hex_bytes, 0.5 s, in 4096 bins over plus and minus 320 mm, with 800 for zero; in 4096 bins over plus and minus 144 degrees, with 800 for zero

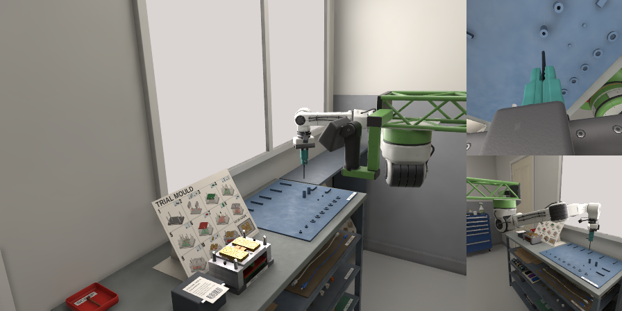R 316 515 1698, 0 100 1, 100 0 9, 4. Base. Camera 717, -2 26 96, 100 6 0

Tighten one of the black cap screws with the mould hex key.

5455D07E67FE80255EFFF800800800
